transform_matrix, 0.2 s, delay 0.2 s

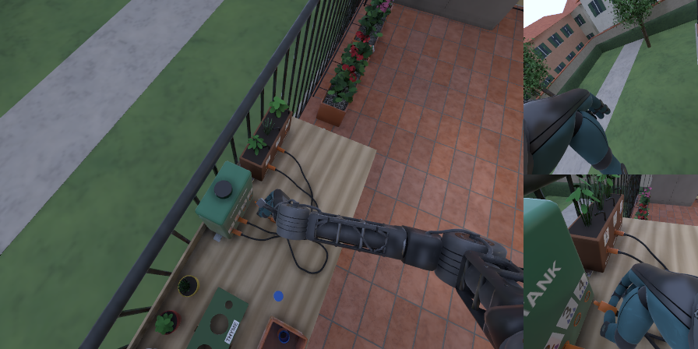R 441 -97 63, 15 53 -83, 66 -68 -32, 1, tips 18 34 107, 19 55 109, 6 44 63, -10 42 57. L 537 342 717, 0 0 -100, -100 0 0, 96, tips 15 12 123, 21 -106 124, 4 -106 125, -13 -107 122. Base. Head -19 66. Camera 217 -20 851, 39 -13 -91, -32 -95 0
right matrix: 0.733 0.663 0.150 0.441 0.504 -0.679 0.533 -0.097 0.456 -0.315 -0.832 0.063; gripper: 0.001; thumb: 0.018 0.034 0.107; index: 0.019 0.055 0.109; middle: 0.006 0.044 0.063; ring: -0.010 0.042 0.057
left matrix: 0.001 -1.000 0.003 0.537 -1.000 -0.001 0.000 0.342 0.000 -0.003 -1.000 0.717; gripper: 0.096; thumb: 0.015 0.012 0.123; index: 0.021 -0.106 0.124; middle: 0.004 -0.106 0.125; ring: -0.013 -0.107 0.122
base: 0.000 0.000 0.000
head: -0.331 1.149

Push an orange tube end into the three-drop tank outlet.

right matrix: 0.734 0.664 0.145 0.459 0.495 -0.668 0.555 -0.101 0.466 -0.336 -0.819 0.043; gripper: 0.000; thumb: 0.020 0.057 0.090; index: 0.025 0.029 0.087; middle: 0.006 0.045 0.063; ring: -0.010 0.042 0.056
left matrix: 0.001 -1.000 0.002 0.536 -1.000 -0.001 0.000 0.342 0.000 -0.002 -1.000 0.717
head: -0.329 1.149
